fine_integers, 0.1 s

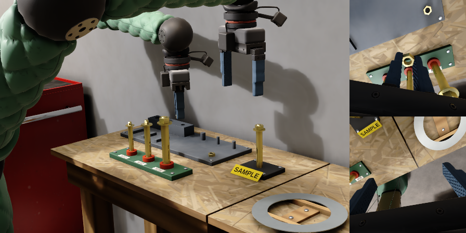R 620 -417 250, 0 0 -100, 0 -100 0, 110. L 629 -93 118, 1 0 -100, -33 -95 0, 18. Camera -20 -1440 506, 41 87 -26, 90 -44 -5
61991,-41747,24954,-31401,-11,39,11000,62911,-9333,11773,30985,-5182,90,1808

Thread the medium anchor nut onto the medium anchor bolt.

61988,-41758,24959,-31394,-15,42,11000,59455,-9136,13516,31382,2026,68,0
